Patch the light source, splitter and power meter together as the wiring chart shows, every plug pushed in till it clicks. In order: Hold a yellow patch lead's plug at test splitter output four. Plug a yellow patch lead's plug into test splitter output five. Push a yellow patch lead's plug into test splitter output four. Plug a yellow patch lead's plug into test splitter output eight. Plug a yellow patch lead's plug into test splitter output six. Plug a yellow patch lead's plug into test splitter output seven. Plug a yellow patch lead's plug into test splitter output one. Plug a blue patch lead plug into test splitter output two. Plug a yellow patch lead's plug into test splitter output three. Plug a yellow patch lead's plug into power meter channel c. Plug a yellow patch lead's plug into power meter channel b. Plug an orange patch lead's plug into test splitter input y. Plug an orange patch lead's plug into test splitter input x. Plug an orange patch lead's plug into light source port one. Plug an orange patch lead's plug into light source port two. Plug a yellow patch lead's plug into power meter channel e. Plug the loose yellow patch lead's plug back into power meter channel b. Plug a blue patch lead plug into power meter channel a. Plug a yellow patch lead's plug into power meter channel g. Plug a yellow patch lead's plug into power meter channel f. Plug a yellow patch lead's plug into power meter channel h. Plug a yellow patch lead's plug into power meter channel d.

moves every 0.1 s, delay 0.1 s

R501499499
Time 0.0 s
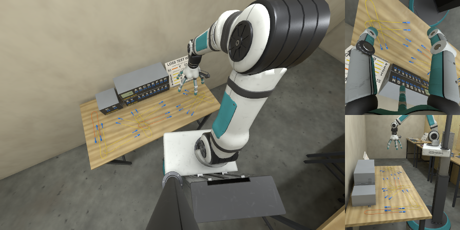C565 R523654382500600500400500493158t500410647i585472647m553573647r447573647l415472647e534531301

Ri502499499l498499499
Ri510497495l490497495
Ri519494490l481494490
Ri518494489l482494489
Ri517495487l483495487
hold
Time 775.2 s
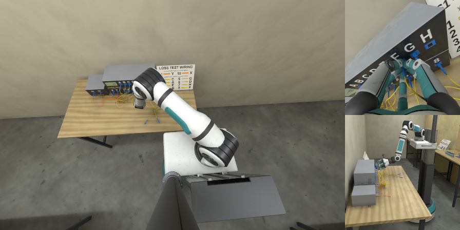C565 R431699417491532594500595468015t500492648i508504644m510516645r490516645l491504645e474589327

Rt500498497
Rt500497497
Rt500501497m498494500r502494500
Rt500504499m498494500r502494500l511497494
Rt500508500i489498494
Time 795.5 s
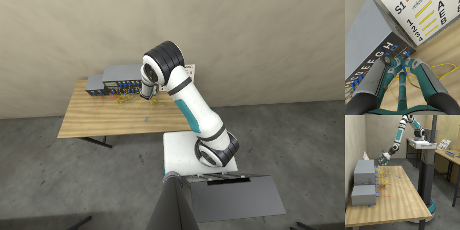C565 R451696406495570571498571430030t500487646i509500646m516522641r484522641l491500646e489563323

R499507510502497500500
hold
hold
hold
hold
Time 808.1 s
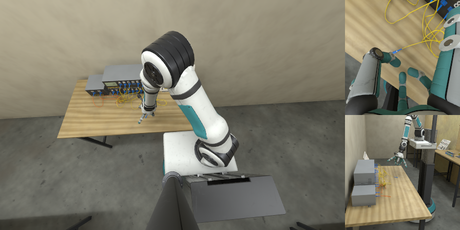C565 R446702356477593528596527489022t500481631i612464630m511516631r489515631l388463630e492550311

R495514498492473495500t500498502i501500499m501501502r499502502l499500499
R495514498493473496500i504498496
R495515499493473497500i504498496l499500499
R495515499493473498500l498499498
R495514500493473499500
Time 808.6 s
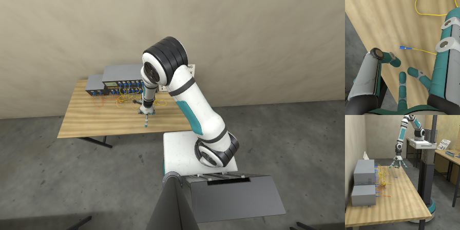C565 R443711354478598503591520536023t500480633i612464630m512516633r489516633l390464632e490558320

R495514502494473499500l497499497
R495514504494473500500l497499497
R495514505494473501500
R495513507495472502500
R496512509495474502500
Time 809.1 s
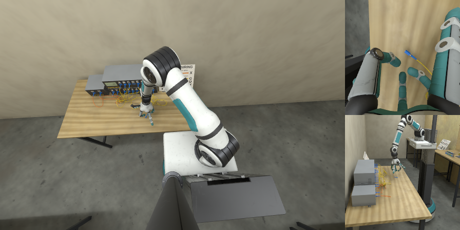C565 R440719355484597480562525574024t500480633i611464631m512516633r489516633l389464631e486571328

R496512510497481502500
R496511510499490502500
R497507505500496501500
hold
hold
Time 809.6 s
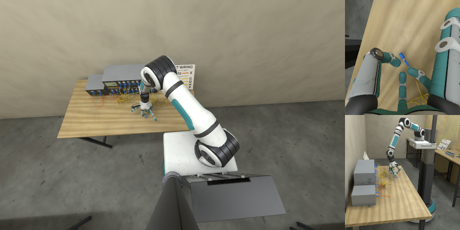C565 R438725359489595471537531588024t500480633i611464631m512516633r489516633l389464631e484582333

hold
hold
hold
R500498500
hold
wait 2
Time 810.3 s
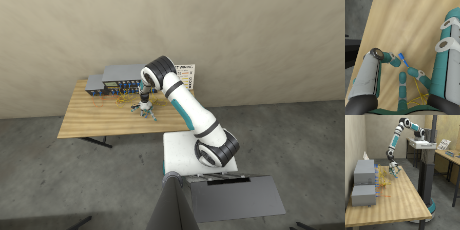C565 R437725360488595472537531588024t500480633i611464631m512516633r489516633l389464631e484582333

R502508499502500499500
R502517499504500499500
R502521498505501499500
R502520498504501498500
R502515499503500499500
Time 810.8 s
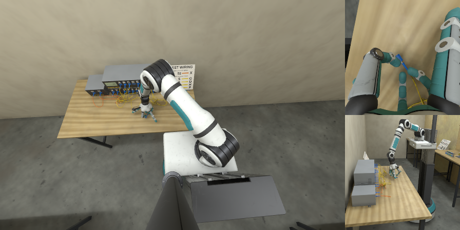C565 R438733360490597477538525589024t500480633i611464631m512516633r489516633l389464631e482586333

R501510499
R501504499
hold
hold
Rt500502500m499499500r501499500l498500498
Rt500505500m497496500r502496500
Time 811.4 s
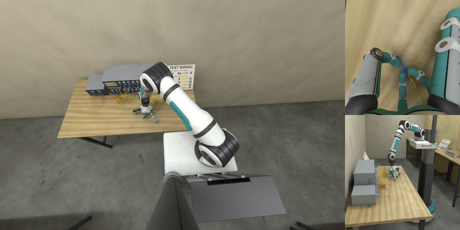C565 R438736360491597479538523590023t500480633i611464631m512516632r489516632l389464631e481589333

hold
Rt500502500m499498500r501498500
Rt500501499i501500499m499499499r501499499l498499498
Rt500503498i498501502m498498497r502498498l501500501
Ri494502505m497497498r502497498l505501504
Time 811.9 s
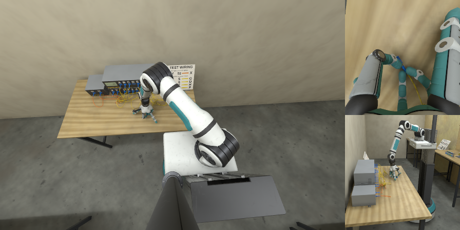C565 R438737360491597478538524590015t500485631i611464631m509512632r491512632l390465632e481589333

Ri493502506l507502505
Ri493502505m498498499l507502505
Ri494502504l506502504
Rt500500501i497501502r502500500l506502504
Ri496501502r502499499l506502504
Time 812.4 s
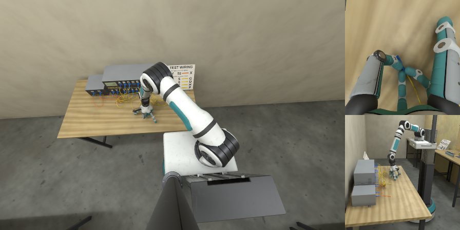C565 R438737360491597478538524589010t500488630i601467639m509510631r491510631l400468639e481589333

R501495500t500501500i495502503l506502503
R501489500i494502504l505502503
R501473499i494502503r502499499l504501502
R501461499t500500501i498501501r501500500l501500500
R501471499i501500499l498499499
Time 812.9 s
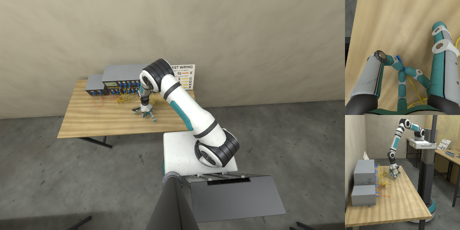C565 R438729360490597479538523590010t500488630i593470643m509510632r491510631l407470643e482584332

Rm498499499r502499499
Rt500501500i501500500l499500499
hold
Rt500499500i501499499l498500499
Ri492503504m498499499l509503504
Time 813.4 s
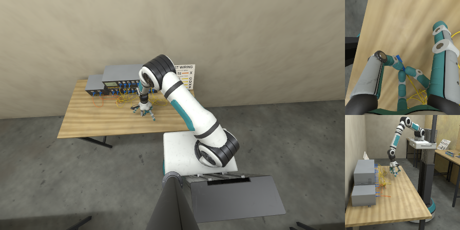C565 R438724360491597478538524589010t500489631i595469642m509510632r491510632l406469642e484579331

Ri492502504l511503505
Ri486505506r502500500l514504506
Ri486505506l515505505
Ri485505505l515505504
Ri485505504l515505504
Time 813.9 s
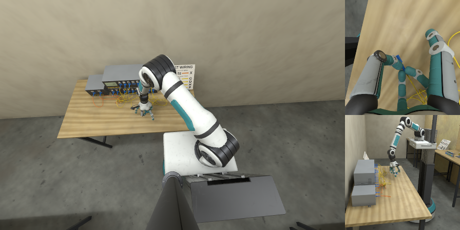C565 R438724360491597478538524589010t500488631i580474649m509510632r492510632l422475649e483579331

Ri485505503l515505503
Ri485505502l515505502
Ri485505502l515505501
Ri485505501l515505500
hold
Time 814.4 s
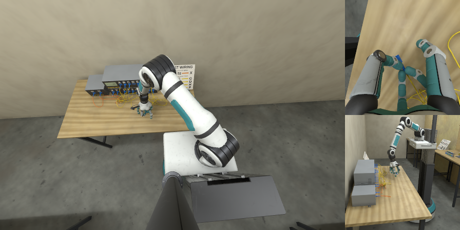C565 R438724360491597478538524589009t500488631i557482654m509510632r492510632l445482653e483579331

hold
hold
Ri500500499l505502498
Ri485505498l513504498
Rl512504499
Ri485504498l510503500
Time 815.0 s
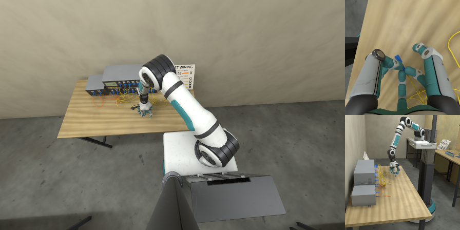C565 R438724360491597478538524589010t500488631i546485653m509510632r492510632l458486651e483579331

Ri487504497l509503499
Ri487504497l510503498
Ri489504497l510503498
Ri490503497l510503498
hold
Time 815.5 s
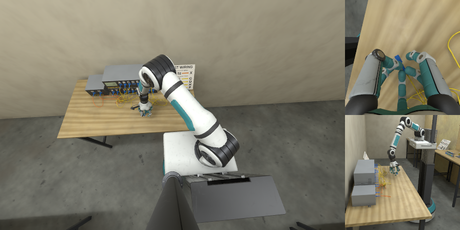C565 R438724360491597478538524589010t500488631i524492649m509510632r492510632l474491649e483579331

hold
Rt500497508i494502500l506502500
Ri494502500l506502500
Rt500499507i494502500l506502500
Rt500498506i494502499l506502499
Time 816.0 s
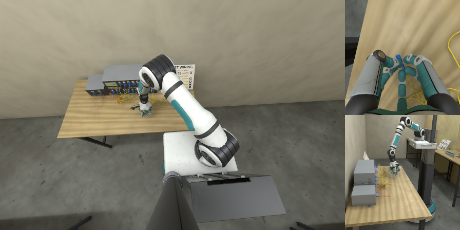C565 R438724360491597478538524589011t500485637i515495648m509510632r492510632l483494649e483579331

Rt500496506i494502499l507503498
Rt500492507i493502498l506502498
hold
hold
Rt500497500i496501498l505501498
